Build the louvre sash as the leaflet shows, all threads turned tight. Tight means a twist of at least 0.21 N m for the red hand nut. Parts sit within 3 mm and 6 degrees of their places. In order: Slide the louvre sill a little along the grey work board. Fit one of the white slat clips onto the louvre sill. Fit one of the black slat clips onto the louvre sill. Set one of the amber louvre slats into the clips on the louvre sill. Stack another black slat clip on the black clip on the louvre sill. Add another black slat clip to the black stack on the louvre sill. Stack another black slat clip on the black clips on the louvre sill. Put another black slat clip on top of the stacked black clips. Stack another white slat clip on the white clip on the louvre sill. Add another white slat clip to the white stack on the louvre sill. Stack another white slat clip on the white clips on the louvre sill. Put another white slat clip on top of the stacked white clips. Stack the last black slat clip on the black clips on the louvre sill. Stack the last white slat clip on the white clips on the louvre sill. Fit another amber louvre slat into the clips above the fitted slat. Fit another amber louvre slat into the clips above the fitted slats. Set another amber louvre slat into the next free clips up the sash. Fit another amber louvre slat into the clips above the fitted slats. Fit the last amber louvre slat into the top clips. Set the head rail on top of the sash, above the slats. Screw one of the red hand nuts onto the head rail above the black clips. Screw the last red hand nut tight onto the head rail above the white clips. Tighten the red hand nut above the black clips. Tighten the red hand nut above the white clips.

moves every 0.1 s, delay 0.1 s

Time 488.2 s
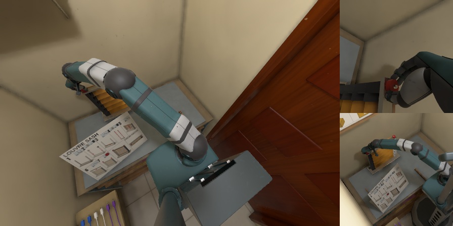C559 R359638375503594533401500511023t515529624i522567625m505567624e461566315

R501499505484522505500t506530488
R502499506485523506500i498482494m500489497
R503499506486522506500
R502499505491514504500t511530488i498481493
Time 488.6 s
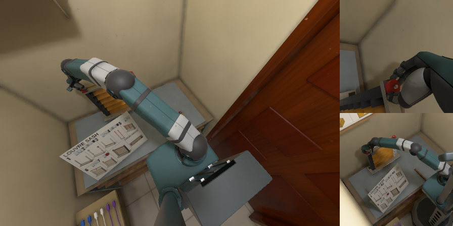C559 R359638375504599510408500540022t510529623i523566625m504566624e460569317

hold
hold
R502500503496508503500t513530488i497481493
R503500503491515506500
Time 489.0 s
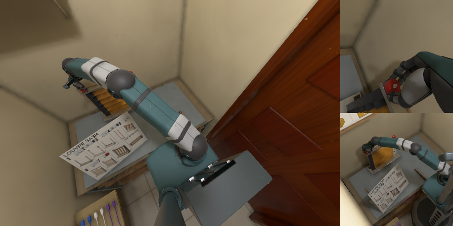C559 R359638375501600501414500550021t509529623i523565625m504565624e460570318

R504500504489519508500t514530488m501492497
R504501504489519509500
R505501503490519510500t517530488m500491497
R505501503491518510500
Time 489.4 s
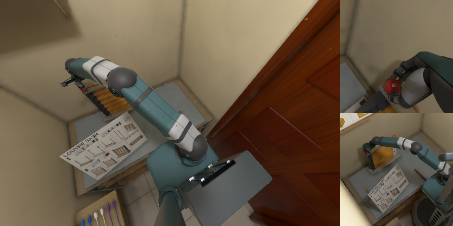C559 R359638375487598488430500571020t507531622i523565625m505566624e462566318

R504501503494512507500t520529488i497480492m500489496
hold
R502501502t521527488i496478491
hold
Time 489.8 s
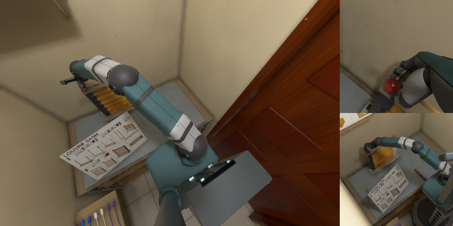C559 R360638375478596484439500579019t507532622i524567625m504565624e463565317

R502501502500500500500t514521492i497483494m500492497
R500500502503495496500t506507498i499494498m500497499
R499500501505490493500t500499500i501501500m500501500
R498500500506489493500t500497500i500503500m500503500
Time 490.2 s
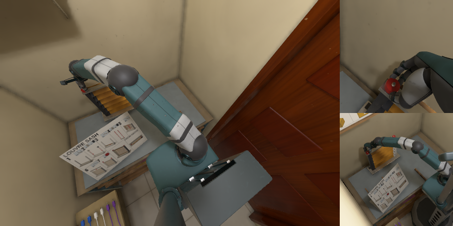C559 R360638375482597485435500576020t507532622i524567625m503566625e463565317

R498499499505490494500t500495500i500505500m500505500
R499499499503494497500t505488501i499510500m501511500
Rt508487502i498506500
R500500500t507492502i498503500m501504501
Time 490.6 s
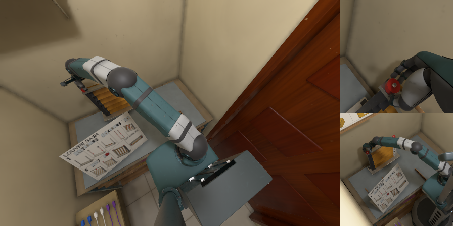C559 R360638375490599490427500568040t510521623i523576625m504575625e462567318

R500499501500500500500i498499500
R500500500t502500501
hold
R500498500
